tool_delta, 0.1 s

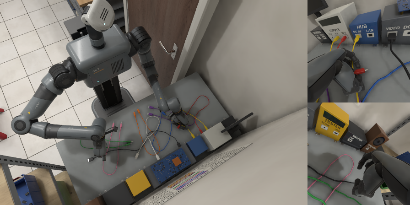R -212 1245 154, -9 100 -2, 1 -2 -100, 16, tips 17 24 108, 26 69 109, 6 44 75, -13 40 67. L 271 1342 341, -16 96 -24, -94 -7 33, 10, tips 17 -28 107, 26 -65 109, 6 -44 75, -13 -40 67. Base. Camera 1342, 7 93 36, 100 -7 0

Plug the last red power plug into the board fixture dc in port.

R500500500t500500500i500500500m500500500r500500499 L500500500500500500493t500495500i499505499m500500500r500500500 B500500500
